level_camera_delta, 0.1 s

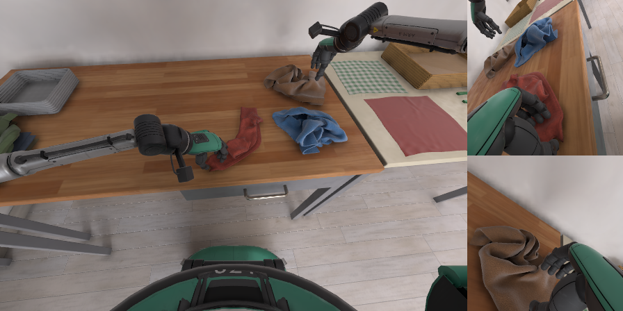R 298 348 593, 1 100 8, 7 -9 99, 50, tips 15 15 125, 21 79 125, 4 79 125, -13 80 122, -28 82 110. L -61 446 267, 3 100 3, -83 5 -56, 34, tips 15 -23 125, 21 -71 126, 4 -71 125, -13 -72 122, -28 -74 109. Base. Head 0 49. Camera 1267, 0 84 55, 100 0 0

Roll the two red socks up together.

R500500500500500500501t500500500i500500500m500500500r500500500l500500500 L500502500500500500499t500500500i500500500m500500500r500500500l500500500 B500500500 E499499
